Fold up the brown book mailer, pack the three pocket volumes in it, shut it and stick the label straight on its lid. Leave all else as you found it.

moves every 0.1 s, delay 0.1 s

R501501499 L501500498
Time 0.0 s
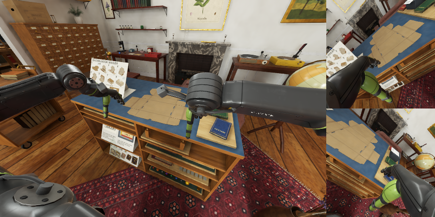C537 R528574328500600500539500592096t515488623i521606624m504606625r487607622l472604602e590531278 L439580362501600500462500408096t515512623i521394624m504394625r487393622l472396602e377544284 E523537

E490504
E465513
R500500498 L500501499 E434525
E411534
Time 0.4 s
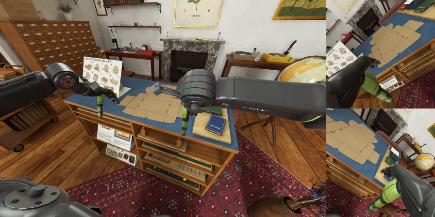C539 R516573332500600500528500596096t515488623i521606624m504606625r487607622l472604602e584530289 L424580354501600500473500404096t515512623i521394624m504394625r487393622l472396602e372543270 E516539

E408535
R501501499 E429527
hold
L501500499
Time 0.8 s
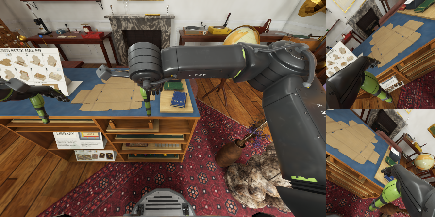C546 R483571333500600500495500600096t515488623i521606624m504606625r487607622l472604602e560528315 L388577325501600500505500400096t515512623i521394624m504394625r487393622l472396602e366541229 E497547

hold
hold
hold
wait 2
R501498499 L501498499
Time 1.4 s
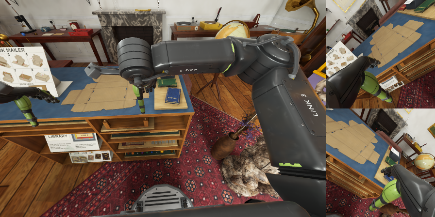C547 R481571333500600500493500600096t515488623i521606624m504606625r487607622l472604602e558528316 L386577323501600500507500400096t515512623i521394624m504394625r487393622l472396602e366541226 E496547

R501492499e499490499 L501492499e500491500
R501484499e499482499 L501483499e500484500
R501477499e499476499 L501476499e499482501
R502477499e499476499 L502476499e499482501
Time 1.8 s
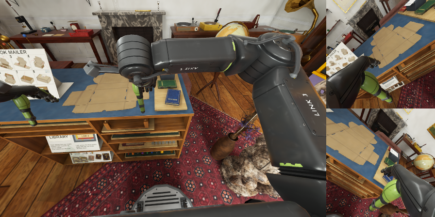C547 R481569333500600500493500600096t515488623i521606624m504606625r487607622l472604602e558527316 L386576323501600500507500400096t515512623i521394624m504394625r487393622l472396602e366541226 E496547

R501478499e499477499 L502479499e500480501
R501482499e499479500 L501482499e500481500
R501483499e499479500 L501483499e500479499
R501488499e499482501 L501488499e501478498
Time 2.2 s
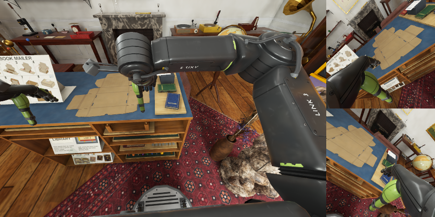C547 R481569333500600500493500600096t515488623i521606624m504606625r487607622l472604602e558527316 L386576323501600500507500400096t515512623i521394624m504394625r487393622l472396602e366541226 E496547

hold
hold
L501500498
R501499498
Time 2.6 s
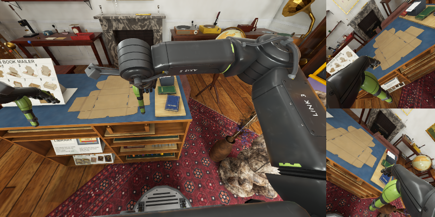C547 R481571333500600500493500600096t515488623i521606624m504606625r487607622l472604602e558528316 L386577323501600500507500400096t515512623i521394624m504394625r487393622l472396602e366540226 E496547

hold
Lt501499500i500499500
Lt524485503i501491496m500495499r500499500
Lt552455494i503480490m500483497r499490497l499497498
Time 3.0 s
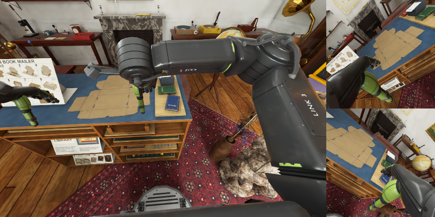C547 R481570333500600500493500600096t515488623i521606624m504606625r487607622l472604602e558527316 L386577323501600500507500400096t522508624i521393624m504393625r487393622l472396602e366540226 E496547

Lt557427475i505465476m500470490r498479491l496495496
Lt527413457i505469475m500463481r496475486l491488490
Lt492428459i503484484m501473482r496475482l489482483
Li501495494r497485487
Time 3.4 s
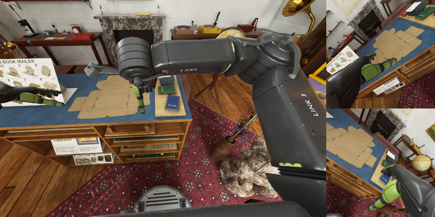C547 R481570333500600500493500600096t515488623i521606624m504606625r487607622l472604602e558527316 L386577323501600500507500400044t575415585i527358599m504352608r484364607l464385595e366540226 E496547

Lt485484492i500500499r499495496l497496495
Lt492498502i501505506m500513510r500504504l499498498
Lt492507510i502512512m500559523r502533519l501514511
Lt486514515i502525519m500601495r505584508l508553514
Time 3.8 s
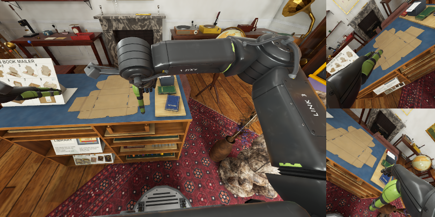C547 R481570333500600500493500600096t515488623i521606624m504606625r487607622l472604602e558527316 L386577323501600500507500400020t558402581i528363604m505371619r483369611l461383592e366540226 E496547

Lt476518514i501524517m501590451r507596464l516579486
Lt476512507i500519511m496547443r505562439l514563455
Lt483506501m500509464r502518451l511523454
Lt489506501l503502478
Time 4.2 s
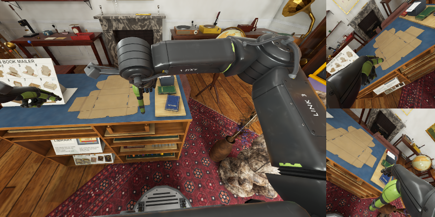C547 R481570333500600500493500600096t515488623i521606624m504606625r487607622l472604602e558527316 L386577323501600500507500400000t543414595i529389621m505460569r490463564l478463563e366540226 E496547

Lm501499495r500499495
Rt502501500i500501500 Lt497509496l500499497
Rt524515503i501509496m500505499r500501500 Lt499508499l501500498
Rt552545494i502520490m500517497r499510496l499503498 Lt499504499l501500498
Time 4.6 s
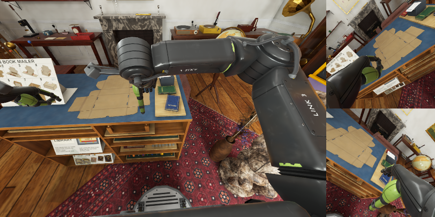C547 R481570333500600500493500600096t522492624i521607624m504608625r487607622l472604602e558527316 L386577323501600500507500400000t533420595i529390622m506459564r490462559l478463556e366540226 E496547

Rt556573475i505535476m500530490r498521491l496505496 Lt499502500
Rt527587457i505531475m500536481r496525487l491512490 Ll500500499
Rt492572459i503517484m501527482r496525482l489518483
Lt500501500
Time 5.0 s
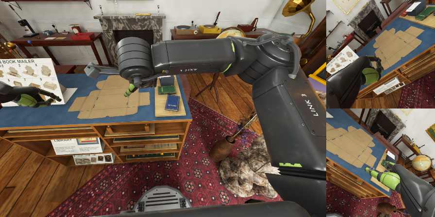C547 R481570333500600500493500600044t575585584i526642598m504647608r484635607l464615595e558527316 L386577323501600500507500400000t532421595i529390622m506459564r490462559l478463555e366540226 E496547

Rt485515492m500503497r499506495l497504495
Rt492502502i501494506m500485511r500496504l499502498
Rt492493510i502488511m500439522r502464520l501486510
Rt487486515i502476519m501399492r505414508l508447514
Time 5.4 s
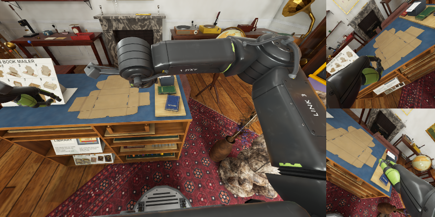C547 R481570333500600500493500600018t557598581i527637604m504627620r483630611l461617592e558527316 L386577323501600500507500400000t532422594i529390622m506459564r490462559l478463555e366540226 E496547

Rt479481513i501474517m501412449r507405463l516421487
Rt480488507i500480511m502455444r505440439l514438457
Rt487493502r502484452l511475453
Rt495497501l503498475
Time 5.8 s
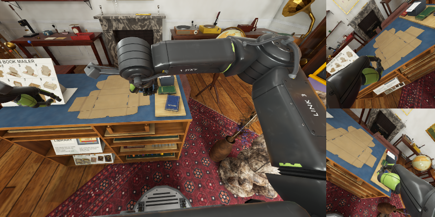C547 R481570333500600500493500600000t533581594i528610621m505539570r490537564l478537562e558527316 L386577323501600500507500400000t532422594i529390622m506459564r490462559l478463555e366540226 E496547

Rt500497501m500501494r500501495
Rt501497502 B500501499
Rt500498500r500500499 B502506497
L501501499 B505514493
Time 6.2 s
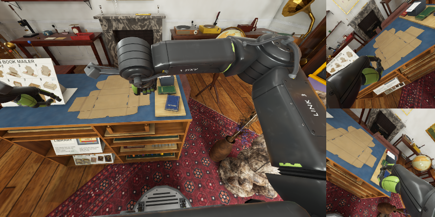C547 R480570333500600500493500600000t533578595i528610621m505540564r490538559l478537555e558527316 L386577323500600500507500400000t532422594i529390622m506459564r490462559l478463555e365540226 E496547

B508523488
B511531484
B514538480
B517545476
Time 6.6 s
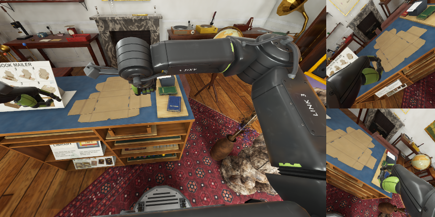C547 R480570333500600500493500600000t532578594i528610621m505540564r490538559l478537555e557527317 L386577323500600500507500400000t532422594i529390622m506459564r490462559l478463555e365541226 E496547

B519550473
B520553472
B520555471
B521556470
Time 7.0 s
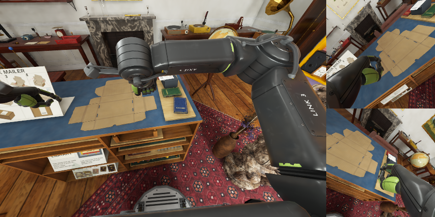C547 R480571333500600500493500600000t532578594i528610621m505540564r490538559l478537555e558527316 L386577323501600500507500400000t532422594i529390622m506459564r490462559l478463555e366541226 E496547

B521556470
B520554471
B518550473
B517545476
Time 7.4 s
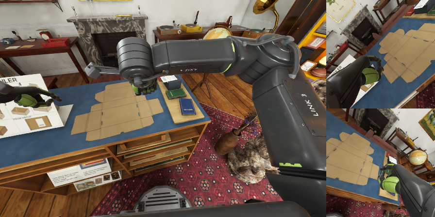C547 R481571333501600500493500600000t532578594i528610621m505540564r490538559l478537555e559527316 L386577323501600500507500400000t532422594i529390622m506459564r490462559l478463555e367541226 E496547

B515540479
B512533483
B508525487
B505516491
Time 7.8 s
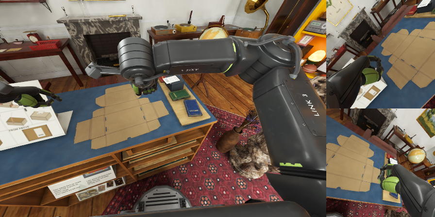C547 R481571333500600500493500600000t532578594i528610621m505540564r490538559l478537555e560527316 L387577323501600500507500400000t532422594i529390622m506459564r490462559l478463555e367541225 E496547

B503508496
hold
hold
hold
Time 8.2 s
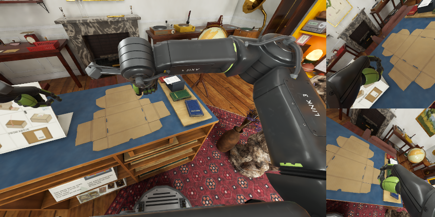C547 R481570333500600500493500600000t532578594i528610621m505540564r490538559l478537555e559527316 L387577323500600500507500400000t532422594i529390622m506459564r490462559l478463555e366541226 E496547

hold
hold
hold
hold
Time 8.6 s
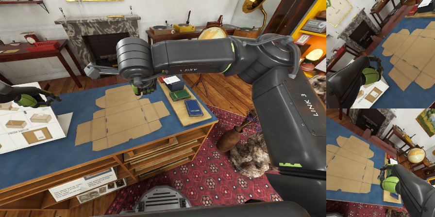C547 R480571333500600500493500600000t532578594i528610621m505540564r490538559l478537555e559527316 L386577323501600500507500400000t532422594i529390622m506459564r490462559l478463555e366541226 E496547

hold
hold
hold
R500501499
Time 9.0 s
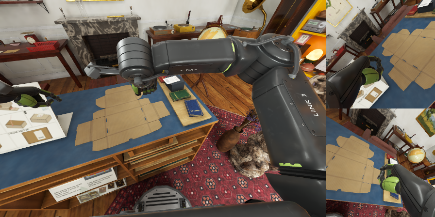C547 R481570333500600500493500600000t532578594i528610621m505540564r490538559l478537555e558527316 L386577323501600500507500400000t532422594i529390622m506459564r490462559l478463555e366541226 E496547

R498503497498500502500
R496505495496500504500
R494507492493500506500e501503501
R490509489490500509500e503503501
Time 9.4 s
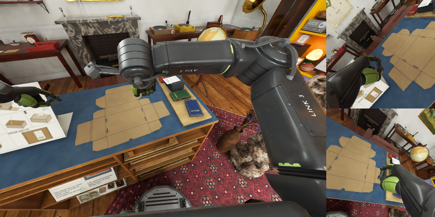C547 R478572331495600494493505600000t532578594i528610621m505540564r490538559l478537555e559529317 L386577323501600500507500400000t532422594i529390622m506459564r490462559l478463555e366541226 E496547

R487510487487500511500e502505501
R484510484485501513500e503507502
R481509481482502516500e503509502
R478506478479503519500e504510502
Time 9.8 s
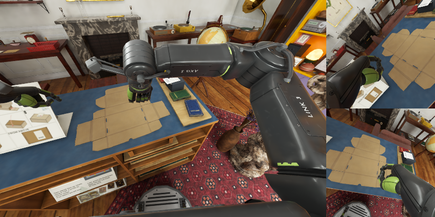C547 R470576324476593473491525596000t532578594i528610621m505540564r490538559l478537555e560532318 L386577323501600500507500400000t532422594i529390622m506459564r490462559l478463555e366541226 E496547

R476502477476505520500e505514503
R474496477473507522500e505516503
R473491478470509524500e506518503
R474484482467511525500e507518502
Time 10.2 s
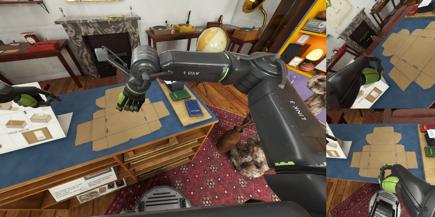C547 R457574314446565446487557581000t532578594i528610621m505540564r490538559l478537555e563540319 L386577323501600500507500400000t532422594i529390622m506459564r490462559l478463555e366541226 E496547

R475476488465513526500e506520502
R477470495462515526500e508520501
R480463505459518527500e509519500
R485461518457520527500e507524500
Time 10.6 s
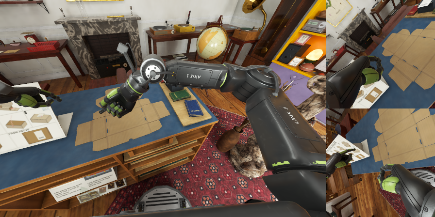C547 R446559311419505442473585545000t532578594i528610621m505540564r490538559l478537555e566547319 L386577323501600500507500400000t532422594i529390622m506459564r490462559l478463555e366541226 E496547

R492460532455522527500e509526499
R500465546453524527500e509524498
R509472559452525527500e509524497
R519482570451527526500
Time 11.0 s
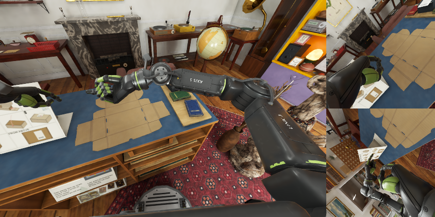C547 R444541332417445489445584500000t532578594i528610621m505540564r490538559l478537555e570559318 L386577323501600500507500400000t532422594i529390622m506459564r490462559l478463555e366541226 E496547

R529496578450528525500
R539512582450530525500
R549529581451531524500
R556546576452532523500e510522492
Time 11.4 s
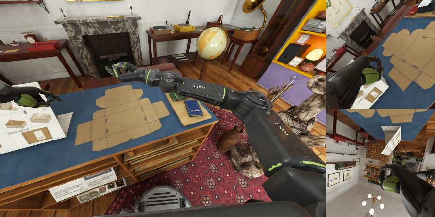C547 R461545369452440564415548481000t532578594i528610621m505540564r490538559l478537555e575569316 L386577323501600500507500400000t532422594i529390622m506459564r490462559l478463555e366540226 E496547

R563561567452533521500e510522491
R567573554454534519500e509520491
R570582540456535517500e508519491
R570588524458535516500e508517491
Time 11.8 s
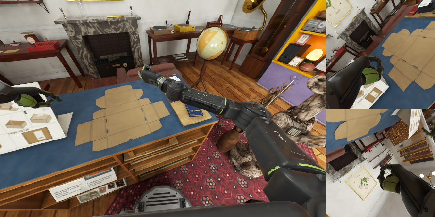C547 R491576394506492599401515507000t532578594i528610621m505540564r490538559l478537555e579579311 L386577323501600500507500400000t532422594i529390622m506459564r490462559l478463555e366540226 E496547

R566586508459534516500e507515491
R550569496461531520500e501511495
R523540491465525526500e494505500
R499513491471519529500e488499505
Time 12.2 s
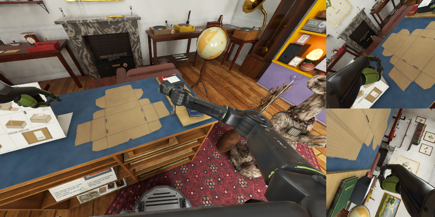C547 R513607394539552576411500545000t532578594i528610621m505540564r490538559l478537555e580584308 L386577323501600500507500400000t532422594i529390622m506459564r490462559l478463555e366540226 E496547

R486498490475514530500e487495507
R482493489478512528500e488495507
R481491489479511526500e488495506
R482489488481509523500e489496505
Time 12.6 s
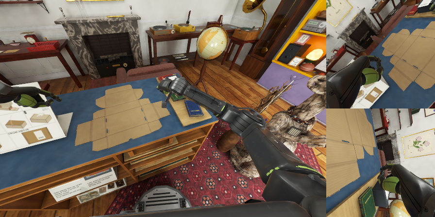C547 R505606389521586546425484564000t532578594i528610621m505540564r490538559l478537555e575583311 L386577323501600500507500400000t532422594i529390622m506459564r490462559l478463555e366540226 E496547

R483488488483507520500e491496504
R485490488484506517500e492496504
R486490489486505515500e493495504
R489491491489503512500
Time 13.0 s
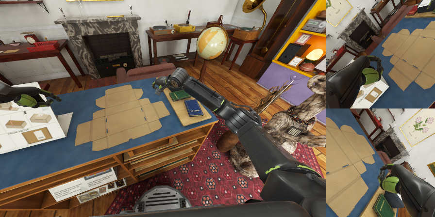C547 R497602383500597523437482575000t532578594i528610621m505540564r490538559l478537555e572582312 L386577323501600500507500400000t532422594i529390622m506459564r490462559l478463555e366540226 E496547

R492493493492502509500
R495495494494502506500
R497497496496501504500
hold
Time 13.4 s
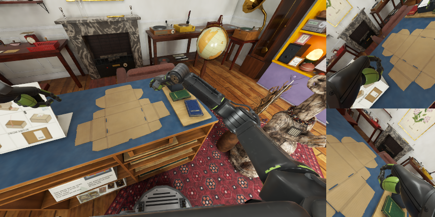C547 R493599381490599514440483578000t532578594i528610621m505540564r490538559l478537555e571582313 L386577323501600500507500400000t532422594i529390622m506459564r490462559l478463555e366540226 E496547

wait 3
R502501499
R503501498
hold
hold
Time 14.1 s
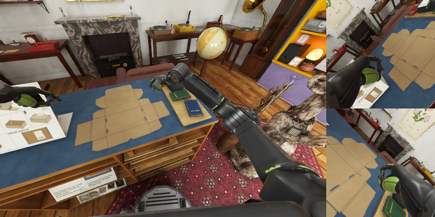C547 R494599381490599514440483578000t532578594i528610621m505540564r490538559l478537555e571582312 L386577323501600500507500400000t532422594i529390622m506459564r490462559l478463555e366540226 E496547

R501501499
hold
R501503499 L501503499
R499516503 L499517505502500500500
R497532507 L498534512504501500500
R496541509500501500500 L497544516504501500500
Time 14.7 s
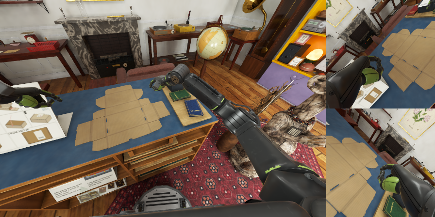C547 R493604382490599513440483578000t532578594i528610621m505540564r490538559l478537555e570585312 L385582325501600502507502400000t532422594i529390622m506459564r490462559l478463555e366541227 E496547

R496541510 L497546517504501501500
R496540509 L497545516505501501500
R497540508 L497544516505502501500
R498538505 L497544516505502500500
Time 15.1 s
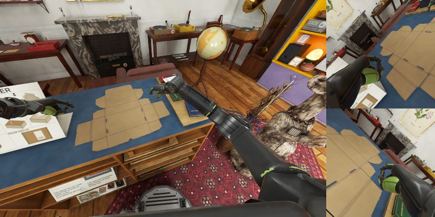C547 R491622386490599513441483579000t532578594i528610621m505540564r490538559l478537555e565591309 L384601332500600508505508400000t532422594i529390622m506459564r490462559l478463555e365549231 E496547

R499533503 L497545516505501500500
R500520501 L497544516506501501500
R501507500 L497544516505501501500
L498542511504501501500
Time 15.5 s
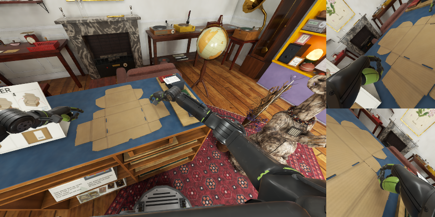C547 R491633387490599513441483579000t532578594i528610621m505540564r490538559l478537555e563594308 L382620340500599515502515401000t532422594i529390622m506459564r490462559l478463555e365561237 E496547

L499537506
L500523502
hold
hold
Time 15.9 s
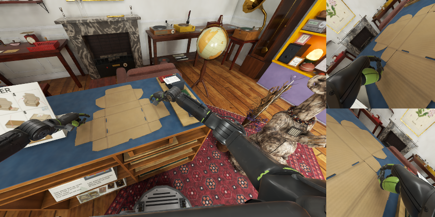C547 R491633387490599514441483579000t532578594i528610621m505540564r490538559l478537555e563594308 L382633343500599517501517401000t532422594i529390622m506459564r490462559l478463555e367568239 E496547

L501500499
hold
R501503499 L501502499
R502505499 L501504500
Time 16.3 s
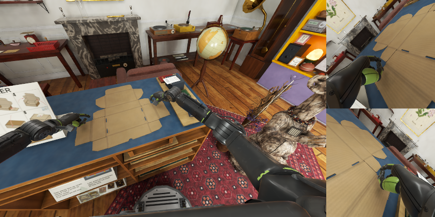C547 R491633387490599514441483579000t532578594i528610621m505540564r490538559l478537555e563594308 L382633343500599517502517401000t532422594i529390622m506459564r490462559l478463555e367568239 E496547

R502506499 L501506500
R502506500 L501506499
R502506500 L502505499
R502506499 L502505499
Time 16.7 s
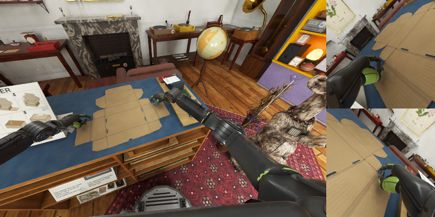C547 R491635388490599514441483579000t532578594i528610621m505540564r490538559l478537555e563595307 L382636343499599517501517401000t532422594i529390622m506459564r490462559l478463555e367570239 E496547

R502506499 L502506499
R502506499 L501506499
R502506499 L501506500
R502506499 L501506500
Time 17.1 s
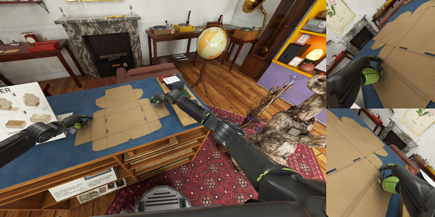C547 R492638387490599514441483579000t532578594i528610621m505540564r490538559l478537555e563596307 L382638343500599517502517401000t532422594i529390622m506459564r490462559l478463555e367571240 E496547

R502507500 L502506499
R501500499 L501500499i500499499
Ri500498501
Li501501500
